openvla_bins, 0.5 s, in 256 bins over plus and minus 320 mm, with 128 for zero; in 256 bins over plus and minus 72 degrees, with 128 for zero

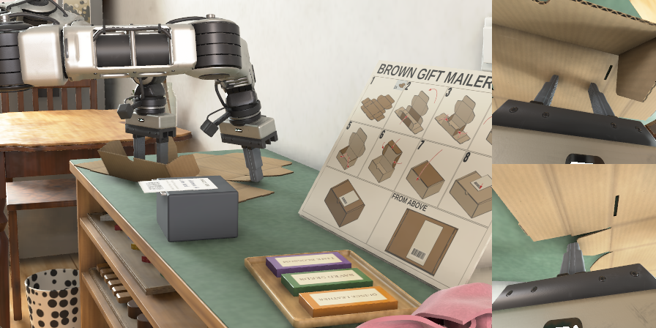R 21 21 1490, 18 91 38, -74 -14 66, 0. L -203 10 1575, -1 98 20, -74 -14 65, 58. Base. Camera 340, 1 -98 -20

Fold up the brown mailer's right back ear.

116 110 136 128 127 130 0 128 128 128 128 128 128 135 128 128 128
